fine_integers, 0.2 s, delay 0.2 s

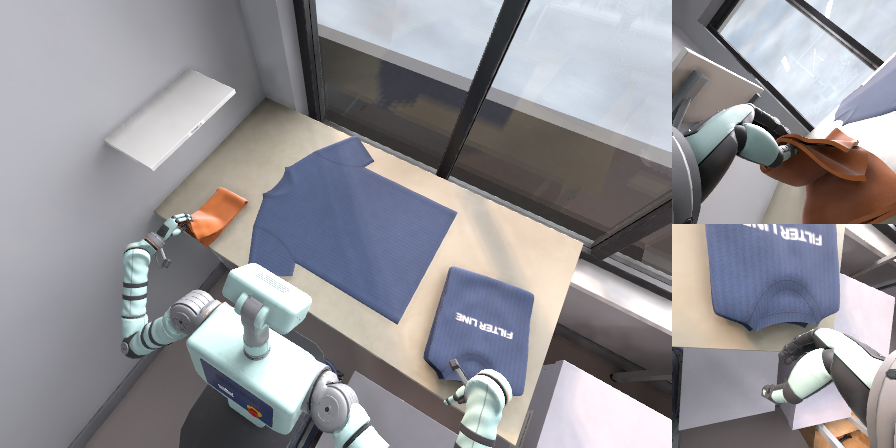R 272 -502 130, -50 34 -80, 55 -59 -59, 43, tips 13 12 104, 18 67 105, 3 67 105. L 346 506 102, 74 -8 -67, -67 6 -74, 0, tips 14 -34 103, 19 -46 105, 7 -46 104. Base. Camera 140 -255 1151, 38 25 -89, 50 -87 -3
27226,-50211,13049,-23636,-9902,4699,4259,1265,1156,10402,1779,6680,10508,327,6670,10522,34572,50570,10164,-16557,18281,-8187,0,1445,-3367,10299,1862,-4641,10468,738,-4610,10429,0,0,0

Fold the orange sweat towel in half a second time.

27215,-50223,13073,-23641,-9898,4693,4203,1278,1159,10404,1776,6682,10505,330,6691,10517,39058,50374,15379,-17257,18143,-7517,0,1848,-6662,8224,1579,-2258,9111,444,-3428,9794,10,-20,4
